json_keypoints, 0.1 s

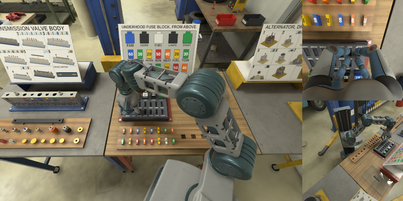R 267 466 88, 1 0 -100, 26 96 0, 27, tips 0 -23 157, 22 0 157, 0 23 157, -22 0 157. Base. Head 29 54. Camera 4 198 676, 51 28 -81, 48 -88 0
{"arm": {"points": [266.4, 465.8, 208.3, 260.9, 443.2, 88.3, 273.1, 488.2, 88.3], "thumb": [0.0, -23.1, 157.2], "index": [22.3, 0.0, 157.4], "middle": [0.0, 22.5, 157.0], "ring": [-22.3, 0.0, 157.5]}, "base": [0.0, 0.0, 0.000], "head": [0.505, 0.950]}

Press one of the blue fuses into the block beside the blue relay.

{"arm": {"points": [232.1, 424.9, 198.5, 225.7, 400.7, 78.6, 238.5, 447.9, 78.4], "thumb": [0.0, -23.8, 157.4], "index": [23.9, 0.0, 157.7], "middle": [0.0, 23.8, 157.2], "ring": [-23.8, 0.0, 157.8]}}
